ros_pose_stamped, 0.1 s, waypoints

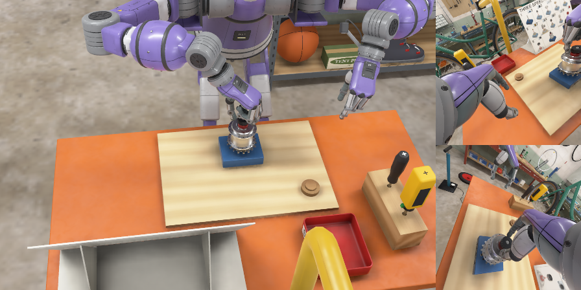R 493 -60 153, 1 -1 -100, 41 91 -1, 21, tips 15 22 124, 15 72 126, 7 43 74, -10 40 66. L 473 201 158, -5 -26 -97, -98 17 0, 33, tips 15 -13 124, 15 -80 126, 6 -44 74, -10 -40 66. Camera 1424 -242 1119, -66 8 -75, 10 99 2
right_pose: {position: {x: 0.4935, y: -0.0599, z: 0.1529}, orientation: {x: 0.208, y: 0.978, z: -0.005, w: 0.005}}
right_gripper: {position: 0.0210}
right_thumb: {thumb_x: 0.0146, thumb_y: 0.0217, thumb_z: 0.1242}
right_index: {index_x: 0.0147, index_y: 0.0723, index_z: 0.1258}
right_middle: {middle_x: 0.0068, middle_y: 0.0433, middle_z: 0.0735}
right_ring: {ring_x: -0.0098, ring_y: 0.0398, ring_z: 0.0655}
left_pose: {position: {x: 0.4727, y: 0.2011, z: 0.1584}, orientation: {x: 0.637, y: -0.759, z: 0.085, w: 0.101}}
left_gripper: {position: 0.0332}
left_thumb: {thumb_x: 0.0145, thumb_y: -0.0135, thumb_z: 0.1244}
left_index: {index_x: 0.0151, index_y: -0.0797, index_z: 0.1258}
left_middle: {middle_x: 0.0057, middle_y: -0.0435, middle_z: 0.0738}
left_ring: {ring_x: -0.0100, ring_y: -0.0402, ring_z: 0.0660}

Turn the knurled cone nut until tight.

right_pose: {position: {x: 0.4935, y: -0.0600, z: 0.1509}, orientation: {x: -0.139, y: 0.990, z: -0.004, w: -0.001}}
right_gripper: {position: 0.0206}
right_thumb: {thumb_x: 0.0139, thumb_y: 0.0223, thumb_z: 0.1242}
right_index: {index_x: 0.0147, index_y: 0.0721, index_z: 0.1257}
right_middle: {middle_x: 0.0067, middle_y: 0.0434, middle_z: 0.0739}
right_ring: {ring_x: -0.0098, ring_y: 0.0399, ring_z: 0.0651}
left_pose: {position: {x: 0.4741, y: 0.2013, z: 0.1590}, orientation: {x: 0.637, y: -0.759, z: 0.085, w: 0.102}}
left_gripper: {position: 0.0333}
left_thumb: {thumb_x: 0.0146, thumb_y: -0.0132, thumb_z: 0.1244}
left_index: {index_x: 0.0151, index_y: -0.0799, index_z: 0.1259}
left_middle: {middle_x: 0.0067, middle_y: -0.0431, middle_z: 0.0733}
left_ring: {ring_x: -0.0100, ring_y: -0.0401, ring_z: 0.0655}
